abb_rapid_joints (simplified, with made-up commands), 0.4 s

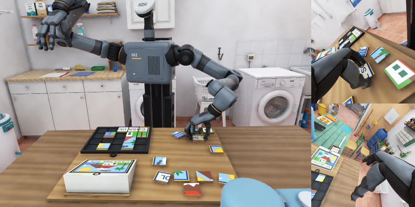R joints 93 79 -52 112 87 -92 55, 562 -199 452, 0 0 -100, 100 0 0, 96, tips 17 -13 122, 29 106 123, 6 107 125, -18 107 121. L joints -14 62 8 120 97 -80 -64, 394 338 31, 0 -1 -100, -15 99 -1, 56, tips 17 -11 123, 27 -83 125, 6 -83 125, -13 -40 67. Torso joints 717. Base. Camera 1251 410 497, -90 -29 -34, -29 96 -3
T_ROB_R: MoveAbsJ [92.5,79.1,-51.8,111.8,87.1,-91.7,54.9], v10, fine, tool0;
T_ROB_R: g_MoveTo 96.0;
T_ROB_R: Set_thumb [16.8,-12.7,121.9];
T_ROB_R: Set_index [29.1,106.0,123.5];
T_ROB_R: Set_middle [5.6,107.0,124.6];
T_ROB_R: Set_ring [-18.0,106.8,121.1];
T_ROB_L: MoveAbsJ [-14.1,61.7,8.2,119.7,96.8,-80.5,-63.7], v10, fine, tool0;
T_ROB_L: g_MoveTo 55.5;
T_ROB_L: Set_thumb [17.1,-11.1,123.5];
T_ROB_L: Set_index [26.9,-83.3,124.6];
T_ROB_L: Set_middle [5.6,-82.9,124.6];
T_ROB_L: Set_ring [-13.1,-40.0,66.6];
Set_torso [717.1];
Set_base [0.0,0.0,0.0];

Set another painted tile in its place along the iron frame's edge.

T_ROB_R: MoveAbsJ [92.6,78.8,-51.9,111.5,86.9,-91.7,54.9], v10, fine, tool0;
T_ROB_R: Set_index [29.1,105.9,123.5];
T_ROB_L: MoveAbsJ [-13.9,61.3,7.1,119.1,95.9,-79.8,-64.2], v20, fine, tool0;
T_ROB_L: g_MoveTo 34.0;
T_ROB_L: Set_thumb [16.4,-17.5,123.4];
T_ROB_L: Set_index [26.7,-76.1,124.6];
T_ROB_L: Set_middle [5.6,-75.8,124.5];
T_ROB_L: Set_ring [-13.1,-40.0,67.6];
